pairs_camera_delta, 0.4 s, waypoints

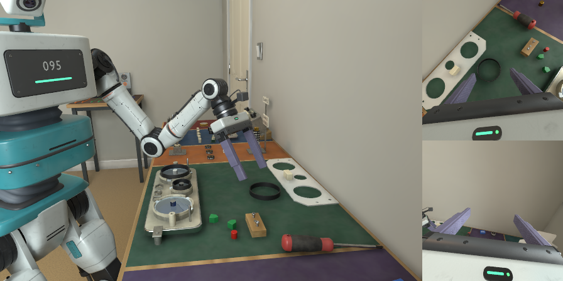R -208 -187 285, 100 2 7, 6 18 -98, 128. L 119 83 825, 41 91 -7, -63 23 -74, 101. Base. Camera 395, -3 -96 -29

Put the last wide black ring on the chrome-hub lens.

R: position x=+0 y=+0 z=+1 rotation rx=+0.0 ry=+0.0 rz=+0.0 | L: position x=+15 y=+0 z=+3 rotation rx=+0.4 ry=-2.3 rz=-1.2 | base forward=+0 left=+0 turn_left=+0.0
